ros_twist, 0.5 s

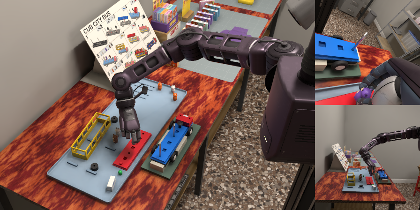R 494 -179 76, 1 0 -100, -39 92 0, 12, tips 12 26 105, 20 50 106, 5 51 105, -8 35 49, -18 35 44. Base. Camera 332 675 987, 7 -75 -66, -100 -10 0

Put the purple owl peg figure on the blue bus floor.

twist: {linear: {x: -0.126, y: -0.013, z: 0.026}, angular: {x: 0.00, y: 0.00, z: 1.41}}
gripper: {position: 0.000}
thumb: {thumb_x: 0.000, thumb_y: 0.000, thumb_z: 0.000}
index: {index_x: 0.000, index_y: 0.000, index_z: 0.000}
middle: {middle_x: 0.000, middle_y: 0.000, middle_z: 0.000}
ring: {ring_x: 0.000, ring_y: 0.000, ring_z: 0.000}
little: {little_x: 0.000, little_y: 0.000, little_z: 0.000}
cmd_vel: {linear: {x: 0.000, y: 0.000}, angular: {z: 0.000}}
